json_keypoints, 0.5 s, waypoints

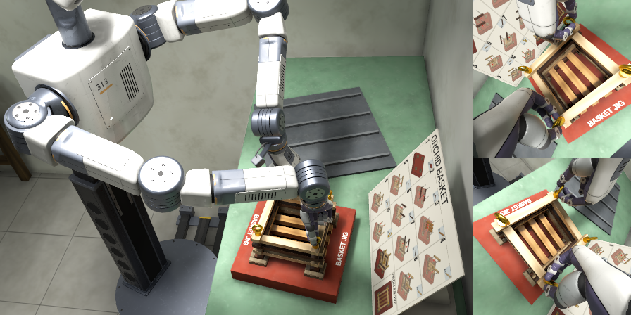R 663 -20 175, 26 -38 -89, -38 81 -46, 7, tips 14 36 123, 22 53 122, 7 63 126, -10 43 56, -22 42 51. L 493 110 175, -47 -1 -88, -87 -15 46, 7, tips 16 -35 125, 23 -60 126, 6 -53 123, -10 -43 56, -22 -42 51. Base. Camera 968 -679 1198, -43 57 -70, 86 49 -12
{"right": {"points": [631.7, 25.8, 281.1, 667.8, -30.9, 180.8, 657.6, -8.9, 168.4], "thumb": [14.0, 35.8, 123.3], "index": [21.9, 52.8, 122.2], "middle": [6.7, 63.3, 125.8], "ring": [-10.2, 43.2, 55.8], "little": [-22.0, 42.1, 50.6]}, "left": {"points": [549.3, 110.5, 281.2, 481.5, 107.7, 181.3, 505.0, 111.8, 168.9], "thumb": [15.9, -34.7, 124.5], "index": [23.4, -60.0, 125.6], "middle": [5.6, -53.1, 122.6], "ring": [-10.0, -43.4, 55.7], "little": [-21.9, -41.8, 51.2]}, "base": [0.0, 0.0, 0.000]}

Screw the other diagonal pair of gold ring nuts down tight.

{"right": {"points": [618.0, 12.2, 285.2, 674.0, -31.7, 187.2, 653.9, -11.4, 172.0], "thumb": [14.4, 33.4, 123.4], "index": [22.0, 55.1, 122.4], "middle": [6.6, 66.3, 125.7], "ring": [-10.3, 43.5, 55.6], "little": [-21.7, 42.1, 50.5]}, "left": {"points": [550.6, 97.8, 279.7, 485.9, 109.7, 178.8, 503.8, 108.8, 169.3], "thumb": [15.0, -43.3, 121.7], "index": [22.8, -54.7, 123.6], "middle": [6.4, -54.9, 123.4], "ring": [-10.0, -42.4, 56.7], "little": [-21.5, -41.8, 51.2]}, "base": [0.0, 0.1, 0.000]}
